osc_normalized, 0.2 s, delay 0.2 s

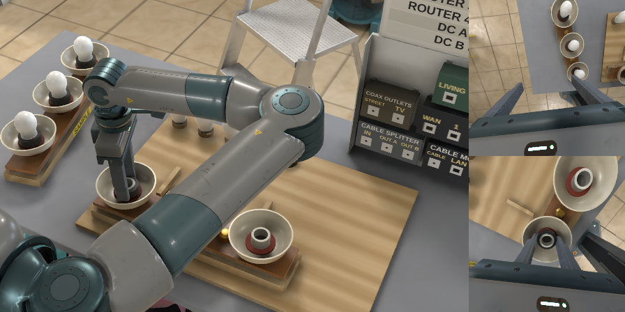R 457 -44 961, 0 0 -100, -94 -33 0, 48. L 564 411 1204, 0 0 -100, 0 -100 0, 128. Base. Camera -264 -633 1917, 65 31 -70, 43 -90 -1

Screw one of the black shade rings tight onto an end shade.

[0.000, 0.000, 0.000, 0.000, -0.001, -0.666, 0.43, 0.000, 0.000, 0.000, 0.000, 0.000, 0.000, -1.00, 0.000, 0.000, 0.000]
